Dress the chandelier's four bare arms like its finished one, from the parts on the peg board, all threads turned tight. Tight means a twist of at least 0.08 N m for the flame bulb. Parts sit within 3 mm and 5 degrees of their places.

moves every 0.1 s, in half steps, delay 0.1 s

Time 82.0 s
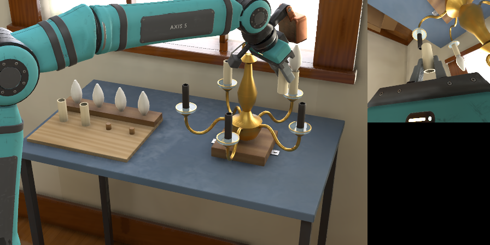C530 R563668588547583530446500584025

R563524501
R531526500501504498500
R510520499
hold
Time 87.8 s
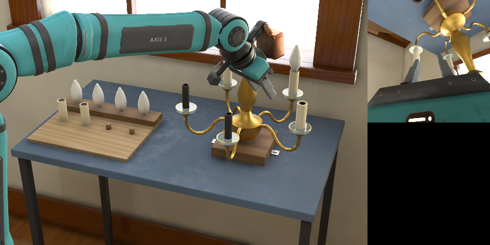C530 R545678589546583533440501580044

R347506526502476501500
R347510530500476500500
R348512531499476502500
R348514534500474503500
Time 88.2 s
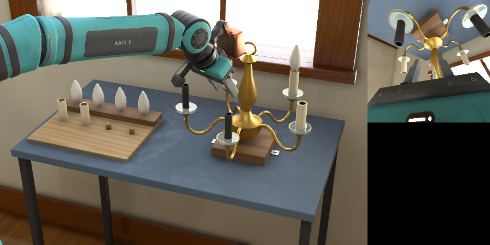C530 R521679593541582539431501572044

R349518536500474503500
R350520540501474501500
R351522543501474502500
R353524545501474502500
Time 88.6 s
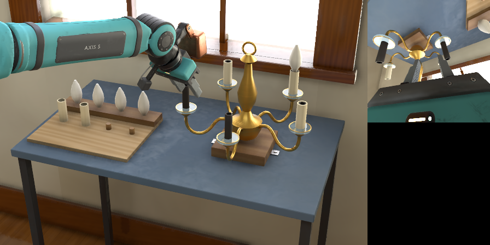C530 R498682599535583544422501562044

R352526548501474502500
R354526550501474502500
R355528553500474500500
R358530555501474502500
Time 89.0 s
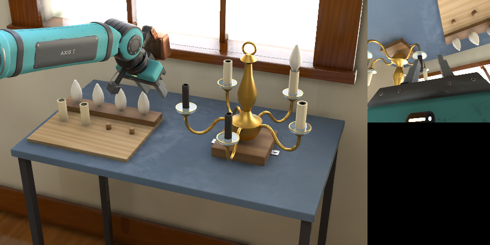C530 R476686606529583548414501551044

R361532559501474502500
R363534561501474502500
R364538563501476502500
R365540566501476502500
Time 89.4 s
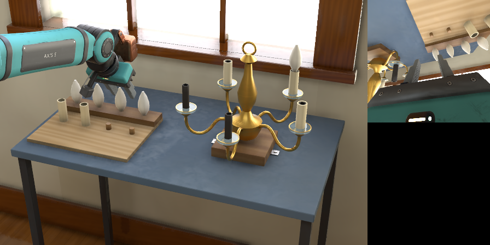C530 R455691615522583552408501539044

R366544569501478502500
R372546575501478502500
R379548579501480502500
R399552575501482502500
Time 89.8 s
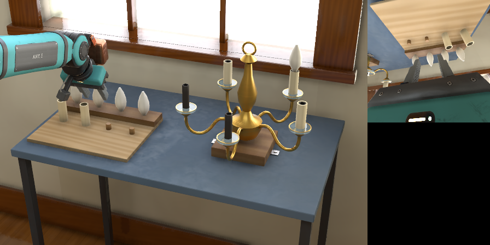C530 R434698626516583554404501528044

R421552567501486502500
R453548553500490500500
R476540538
R493526522
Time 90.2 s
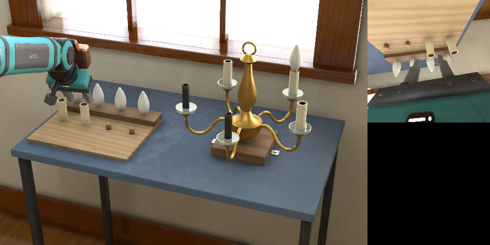C530 R423707636512583555402501521044

R498512511502498502500
hold
hold
hold
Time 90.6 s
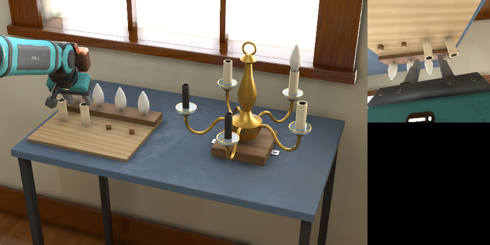C530 R422709638511583555402500520044

hold
R500498498
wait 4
R502498498
hold
hold
hold
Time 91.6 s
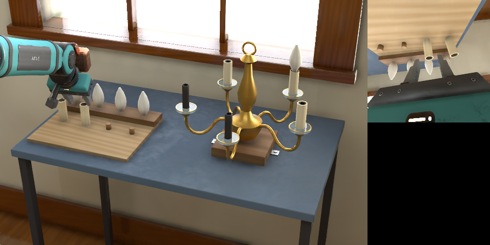C530 R422709638511582556402500520044

hold
R502514508
R506532519
R508552531
R510560539
R507554535
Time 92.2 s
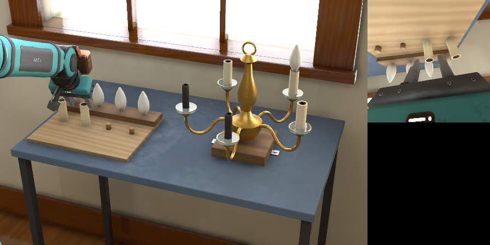C530 R423713641511582555402500520044

R505542527
R503524516
R502512508
hold
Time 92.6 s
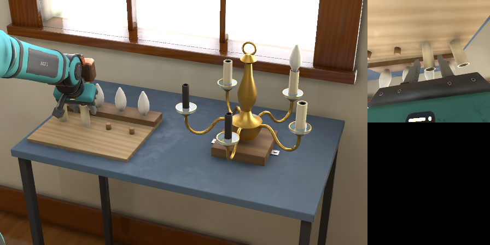C530 R424721646511583555402500520044

R500498500500502500477
hold
hold
hold
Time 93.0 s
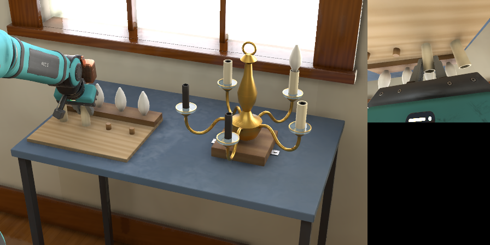C530 R424722646511583555402500520025

R500498498
R500498498500500500496
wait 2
R500480498
R500462498
R500440498
